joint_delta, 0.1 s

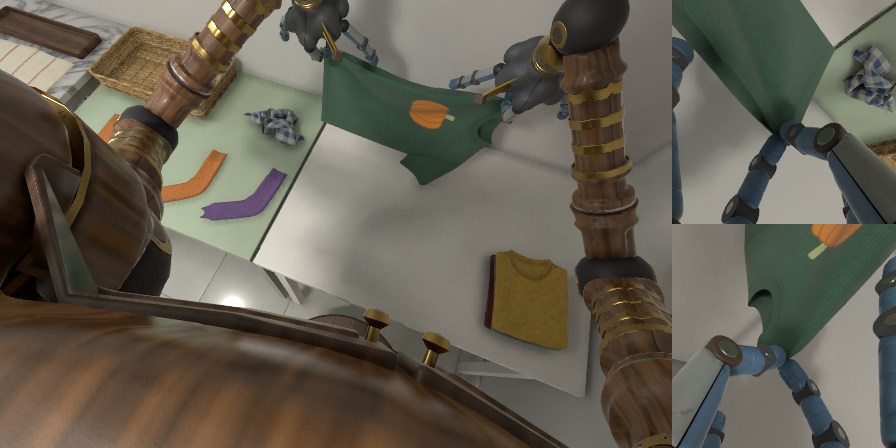R joints 29 46 -53 115 27 -115 41, 735 -131 390, 46 0 -89, 89 0 46, 0, tips 0 -12 175, 123 0 175, 0 7 173, -116 0 177. L joints 54 54 -64 116 44 -105 37, 736 304 393, 45 0 -89, -89 -1 -45, 0, tips 0 9 180, 116 0 177, 0 -10 179, -115 0 177. Torso joints 495. Base. Camera 93 24 916, 38 15 -91, 37 -93 0

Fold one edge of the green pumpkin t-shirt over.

R495507505479501512494500t500516490i507500495m500479485r500500500 L490505503481495511493500t500473482i500500500m500536474r499500500 B500500500
